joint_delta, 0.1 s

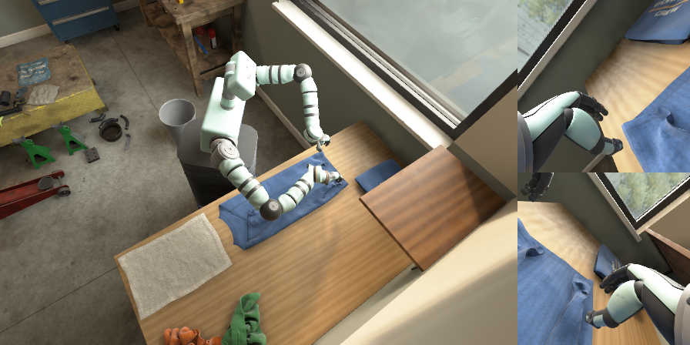R joints 72 60 -67 101 58 -53 62, 613 -160 86, 21 4 -98, 89 40 21, 44, tips 13 11 104, 18 67 105, 3 68 105. L joints 117 28 -115 90 -127 87 -76, 556 57 81, 0 0 -100, -77 -64 0, 44, tips 13 -11 105, 18 -68 105, 4 -68 105. Torso joints 205. Base. Camera 291 -851 1342, -4 48 -88, 99 13 3

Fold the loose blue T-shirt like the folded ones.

R576429457344680528306501t500500500i500500500m500500500 L500488506484502491483499t500500500i500500500m500500500 B500500500
